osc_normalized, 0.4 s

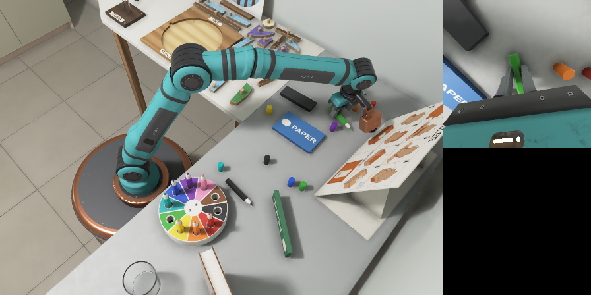R 785 403 21, -8 6 -99, 63 78 0, 19. Base. Camera 704 -513 1027, -22 50 -84, 92 39 -1

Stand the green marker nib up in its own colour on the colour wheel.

[-0.244, 0.122, -0.018, 0.000, 0.000, 0.000, 0.76, 0.000, 0.000, 0.000]
